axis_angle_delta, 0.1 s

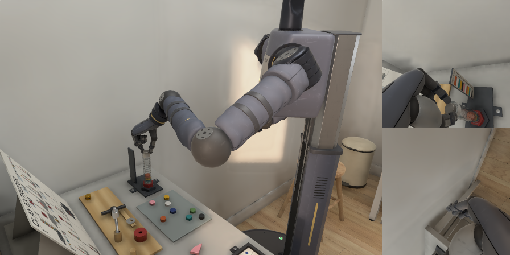R 272 -201 96, 94 32 11, 20 -25 -95, 96, tips 15 -12 123, 21 106 124, 4 106 125, -13 107 122, -28 104 102. L 532 116 171, 1 0 -100, -99 16 -1, 7, tips 15 -30 125, 16 -60 126, 6 -44 65, -10 -42 58, -22 -41 52. Base. Camera 279 1027 638, 9 -92 -38, -100 -10 0

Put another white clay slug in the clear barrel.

right position: 0.0 0.0 0.0; thumb: 0.0 0.0 0.0
left position: 0.0 0.0 -0.1; rotation: -0.30 0.93 0.23 0.1; gripper: 0.8; thumb: 0.0 0.2 0.0; index: 0.0 -0.2 0.0; middle: 0.0 0.0 0.0; ring: 0.0 0.0 0.0; little: 0.0 0.0 0.0
base: 0.0 0.0 0.0
